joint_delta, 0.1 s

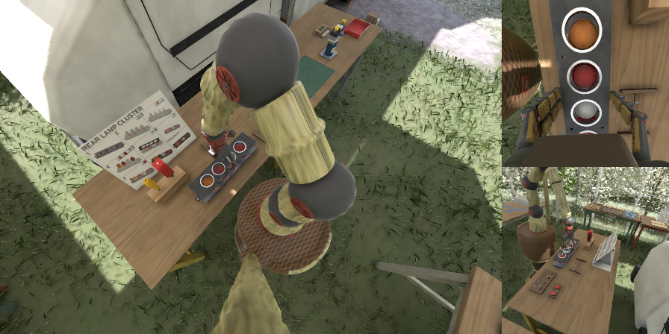R joints -6 -4 43 117 1 25 -98, 394 40 93, -1 0 -100, 97 23 -1, 99. Torso joints 270. Base. Camera 23 156 897, 31 -24 -92, -60 -80 0

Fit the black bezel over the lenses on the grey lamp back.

R500505503497496493505492 B500500500
